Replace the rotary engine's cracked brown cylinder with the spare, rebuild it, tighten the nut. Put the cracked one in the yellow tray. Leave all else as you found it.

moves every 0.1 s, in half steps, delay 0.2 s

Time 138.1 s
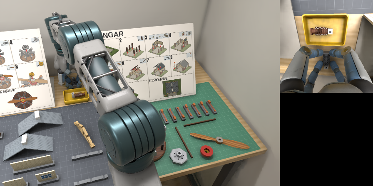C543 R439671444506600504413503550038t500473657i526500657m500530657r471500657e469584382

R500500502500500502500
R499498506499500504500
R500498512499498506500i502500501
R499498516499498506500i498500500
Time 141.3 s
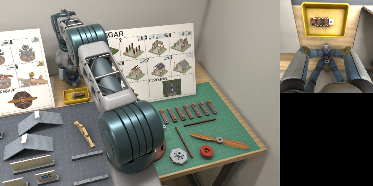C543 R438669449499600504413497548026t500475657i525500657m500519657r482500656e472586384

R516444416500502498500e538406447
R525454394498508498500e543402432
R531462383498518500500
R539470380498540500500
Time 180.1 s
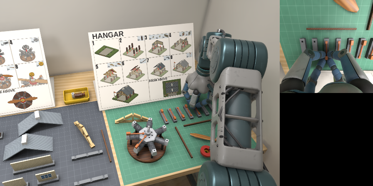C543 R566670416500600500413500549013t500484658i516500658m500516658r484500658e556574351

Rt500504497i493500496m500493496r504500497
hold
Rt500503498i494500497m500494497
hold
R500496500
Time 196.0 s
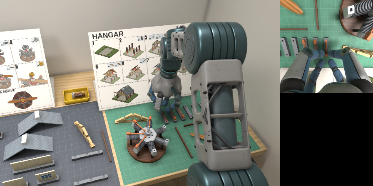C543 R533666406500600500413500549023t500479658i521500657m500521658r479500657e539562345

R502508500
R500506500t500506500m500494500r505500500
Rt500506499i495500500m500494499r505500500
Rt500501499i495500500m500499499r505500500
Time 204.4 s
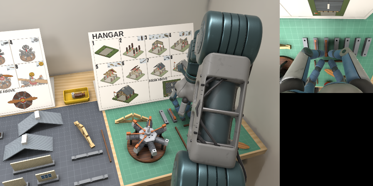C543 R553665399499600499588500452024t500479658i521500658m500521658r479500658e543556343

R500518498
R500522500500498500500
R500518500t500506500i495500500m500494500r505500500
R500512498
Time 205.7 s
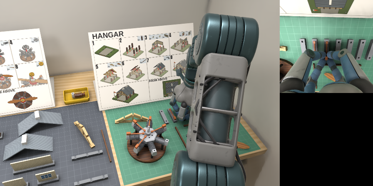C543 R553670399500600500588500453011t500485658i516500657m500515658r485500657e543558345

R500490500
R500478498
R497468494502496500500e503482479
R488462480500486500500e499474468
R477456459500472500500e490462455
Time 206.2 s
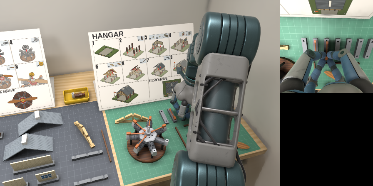C543 R552667399500600500588500453011t500486658i515500657m500516658r485500658e543557344

R463452439500458500500e483454438
R454446423498446500500e483450422
R452446411498440500500
R454448406498436500500
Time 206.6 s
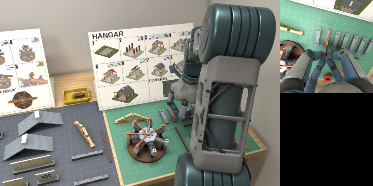C543 R547657389500600501597500476011t500486658i515500657m500516658r485500658e541549334

R455454404498436500500
R456460406496436501500
R465484425496450501500
R476520455496470501500
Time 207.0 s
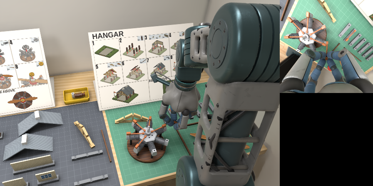C543 R538647372500600501599500516011t500486658i515500657m500516658r485500658e538540313

R485540484496486501500
R486536500
R488522502
R494510501
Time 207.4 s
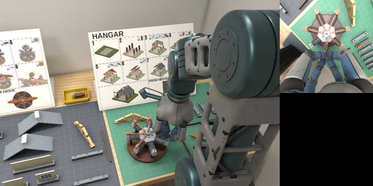C543 R532650361500600499591500541011t500486658i515500657m500516658r485500658e537539305

hold
hold
R500502500500498500500
R500506500
R500508500500498500500
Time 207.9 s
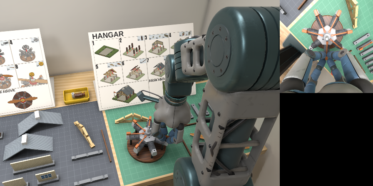C543 R531652362500600499591501541011t500486658i515500657m500516658r485500658e536539308

R500508500
R500508500
R500506500
R500506500
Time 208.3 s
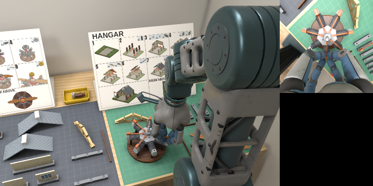C543 R531654362500600499591501542011t500486658i515500657m500516658r485500658e536540310

R500506500
Ri496501498m500494497r505501497
hold
hold
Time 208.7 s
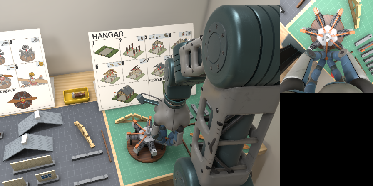C543 R531655362500600499591501542011t500486658i515500657m500516658r485500658e536540311

hold
R500498500t500502499i498500499m500497499r503500499
Rt500499500i501500500m500500501r500500501
Rt500498500i502500500m500502500r498500500
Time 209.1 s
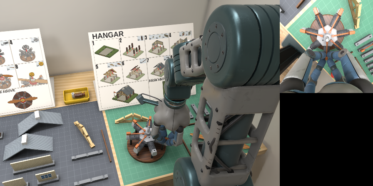C543 R531655362500600499591501542011t500486658i515500657m500515658r485500657e536540311

R500496500t500496500i504500500m500504500r496500500
R500488500t500493500i505500500m500506499r494500499
R501478504500502500500t500495499i503500500m500504499r496500499
R508472523500518500500r499500500
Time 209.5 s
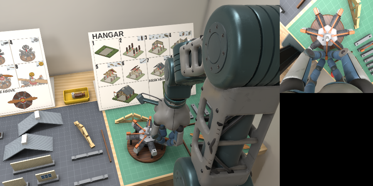C543 R531654362500600499591501542017t500482658i518500657m500519658r482500658e536540310

R518472548500536500500
R529484576500556500500m500499500
R536498595502574500500t500501500
R540518607502582498500
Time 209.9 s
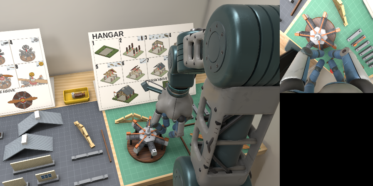C543 R533649369500600499597501525024t500479657i521500657m500521657r479500657e536540311

R540532607502582498500
R535550587502568500500
R525560563502548500500
R514556536504528499500
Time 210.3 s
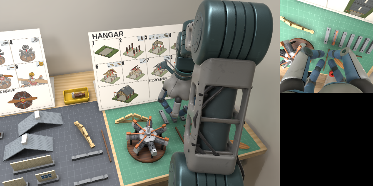C543 R542653390500600499595500468022t500479657i521500657m500521657r480500657e536546329

R505546515504512497500
R501526504
R500510500502500500500
hold
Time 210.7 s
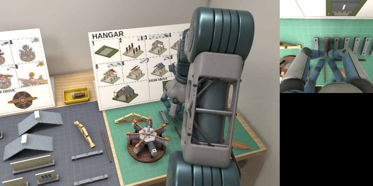C543 R544664397500600499587500451022t500479657i521500657m500520657r480500657e538554341

hold
hold
R500508500
R500518500
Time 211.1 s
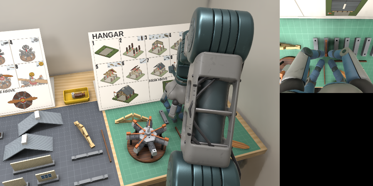C543 R544665397500600500587500451022t500479657i521500657m500520657r480500657e538554341

R500522500
R500518500t500504500i495500500m500496500r505500500
R500512500
R500508500t500504500i495500500m500495500r505500500
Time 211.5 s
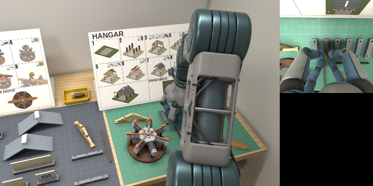C543 R544668397500600500587500451022t500480657i520500657m500520657r480500657e538555343

Rt500504500i495500500m500495500r505500500
Rt500500501i495500500m500495500r501500500
Rt500501499i498500499m500498499r503500498
Rt500503498i496500497m500496497r506500497
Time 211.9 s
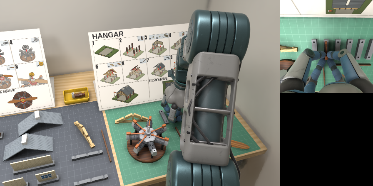C543 R544670397500600500587500451013t500484658i515500658m500516658r484500658e538556344

hold
hold
R500500500r505500498
R500496500
R500488500
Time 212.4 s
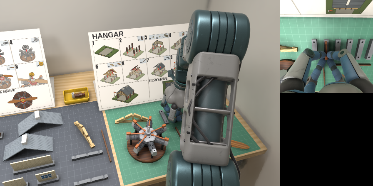C543 R544670397500600500587500451013t500484657i515500657m500515657r485500658e538556344

R498474498e506488485
R495458493
R490444475
R476434453
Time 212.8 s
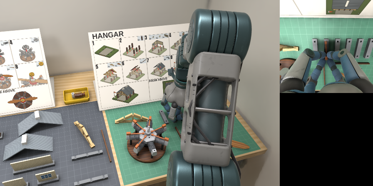C543 R544667397500600500587500451012t500484657i515500657m500515657r485500658e538555342

R462430429498502500500
R452432409
R446440394498502500500
R442448386
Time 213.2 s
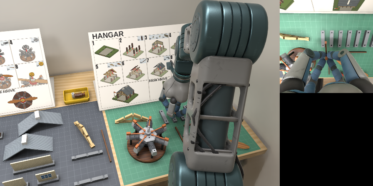C543 R541656390500600501587500451012t500484657i515500657m500515657r485500658e536546329

R442460382498502500500
R443474380
R455496402
R475522445e503504467
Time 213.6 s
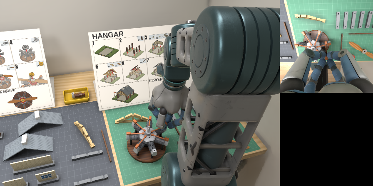C543 R528642364500600501586501450012t500484657i515500657m500515657r485500658e530539303

R489538482e511498514
R495542495e533496537
R496536501e534496543
R498532511e513498542
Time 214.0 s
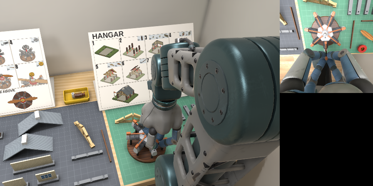C543 R521645351500600501586500449012t500484657i515500657m500515657r485500658e530539292

R496520511
R497508505
hold
hold
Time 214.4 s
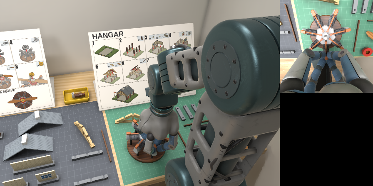C543 R520652352500600500586500449012t500484657i515500657m500515657r485500658e534539300

hold
R500504500500504502500
R500506500500506502500
R500508502
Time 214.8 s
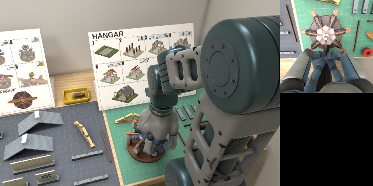C543 R520652352500600500586500449012t500484657i515500657m500515657r485500658e534539300

R498508500
R500508500
R500506500
R500506500
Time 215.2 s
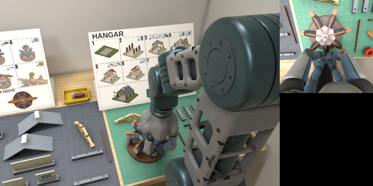C543 R520654352499600500585501447012t500484657i515500657m500515657r485500658e533539302

R500508500
hold
hold
hold
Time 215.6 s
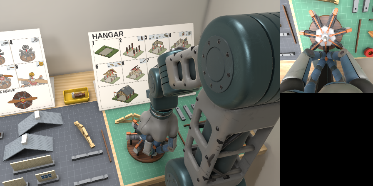C543 R520655352499600500585501447012t500485657i514500657m500515657r485500658e533539302

hold
R500502500
R500500500i498500499m499497499r506500497
R500496500
R500490500
R500488500
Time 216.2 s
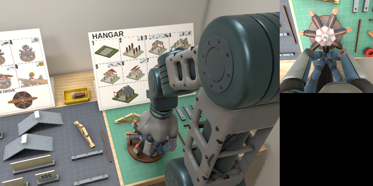C543 R520654352499600500585501447012t500485657i515500657m500516657r485500658e533539302

R500490500
R500494500
hold
hold
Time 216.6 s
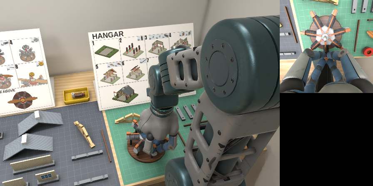C543 R520653352499600500585501447012t500485657i515500657m500516657r485500657e534539300

hold
R500504500498502500500
R500510500
R500510500500502500500
R500508500
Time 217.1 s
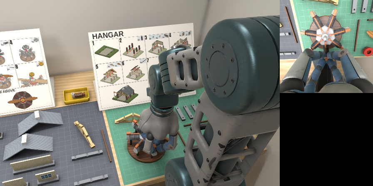C543 R521653352499600500585501447012t500485657i515500657m500516657r485500657e534539301

R500506500
R500508500
R500508500
R500506500
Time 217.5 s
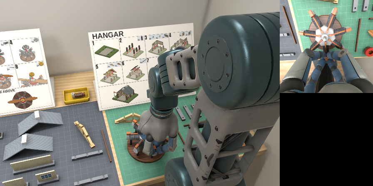C543 R520654352499600500584501446012t500485657i515500657m500516657r485500657e533539303

hold
hold
hold
hold
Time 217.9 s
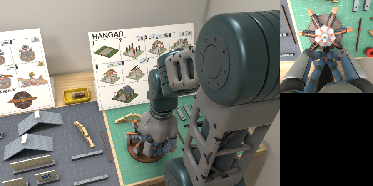C543 R521656352499600500584501446012t500485657i515500657m500516657r485500657e533539303

hold
hold
Rt500501499m499495498
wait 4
R500498500
R500496500
R500492500
R500488500
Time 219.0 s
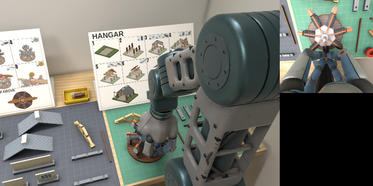C543 R521655352499600500584501446012t500484656i515500657m500516657r485500657e533539303

R500488500
R500490500
hold
hold
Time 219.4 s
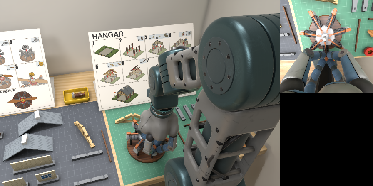C543 R521653352499600500584501446012t500484656i515500657m500516657r485500657e533539301

hold
R500502500
R500506500500502500500
R500508500
R500508500
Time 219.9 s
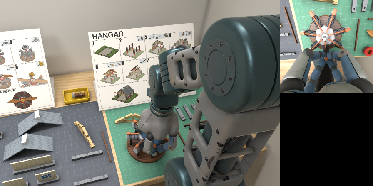C543 R521653352499600500584501446012t500484656i515500657m500516657r485500657e533539301

R500506500
R500506500
R500508500
R500506500
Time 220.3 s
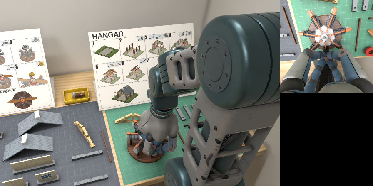C543 R521654352499600500584501445012t500484656i515500657m500516657r485500657e533539302

hold
hold
hold
hold
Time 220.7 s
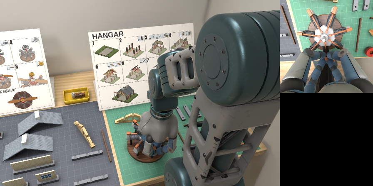C543 R521655352499600500584501445012t500484656i515500657m500516657r485500657e533539303

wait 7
Rt500501500i499500499m500497498r503500498
Rt500501500i499500500m500499500r501500500
Rt500498500i502500500m500502500r498500500
R500496500t500496500i504500500m500504500r497500500
R500486500
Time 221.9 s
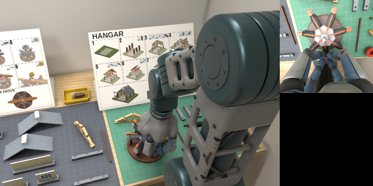C543 R521655352499600500584501445013t500484657i515500657m500516657r484500658e533539303

R500474500t500500499i501500500m500501500
R504456501500494500500t500489500i512500500m500512500r487500500
R512448502500484500500t500481501i519500501m500519500r480500500
R539470505500456500500
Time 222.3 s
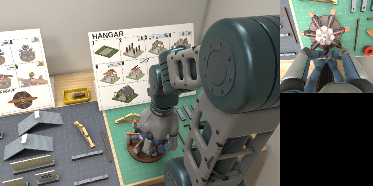C543 R521651352499600500584501446020t500481656i519500657m500520657r481500658e533539301

R567500511498426500500
R582520515498410500500
R584526514500404500500i502500500
R586528514502402500500e549504528
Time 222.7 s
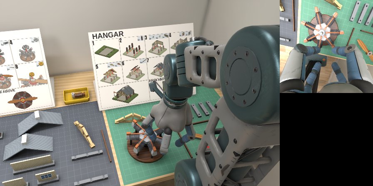C543 R531647354499600499598501482056t500462657i537500658m500537657r463500658e538539297

R586528514502402500500
R587532514502402500500
R582534515502404500500
R575532512502412500500
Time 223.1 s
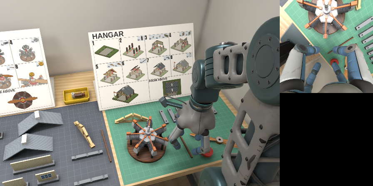C543 R549653357499600499586501551057t500462657i538500658m500538657r462500658e548540303

R564530509502426500500
R546530506502446498500
R529528505502466498500
R515518504502482500500
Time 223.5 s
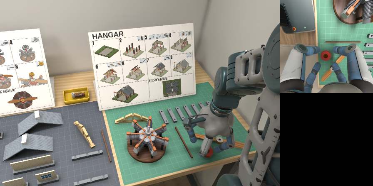C543 R564660359499600500542501591057t500462657i538500658m500538657r462500658e557542310

R504506499500494500500
R500500500
hold
hold
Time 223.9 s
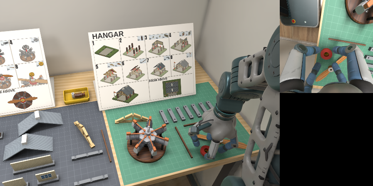C543 R567663360500600500531500595057t500462657i538500658m500538657r462500658e559544313

R500510500
R500522500t500505500i494500500m500495500r506500500
R500526500
R500520500t500505500i494500500m500495500r506500500
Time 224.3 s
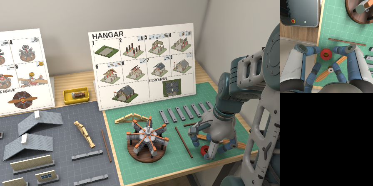C543 R567665360500600500531500595057t500462657i538500658m500538657r462500658e559545313

R500514498t500505500i494500500m500495500r506500500
R498508500t500505500i494500500m500495500r506500500
Rt500505500i494500500m500495500r506500500
R500502500t500505500i494500500m500495500r506500500
